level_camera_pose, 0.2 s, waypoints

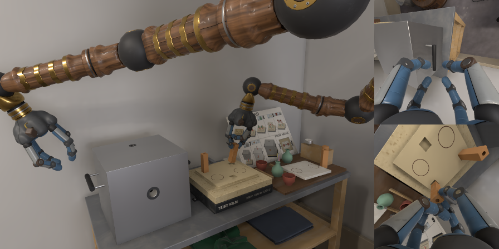R 205 412 1133, -25 97 8, -44 -18 88, 0, tips 0 29 138, 20 0 180, 0 28 179, -20 0 179. L -424 302 781, 40 89 22, -20 32 -93, 47, tips 0 34 179, 34 0 178, 0 -34 178, -34 0 178. Base. Camera 600, -1 26 97, 100 5 0
R551603533475597508456482588000t500500500i500500500m500500500r500500500 L394575445540589522480532407047t500500500i500500500m500500500r500500500 B500500500

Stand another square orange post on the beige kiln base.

R552605533471595511458477588001t500500501i490500495r509500496 L394575445540589522480532407048i501500501m500499501r499500501
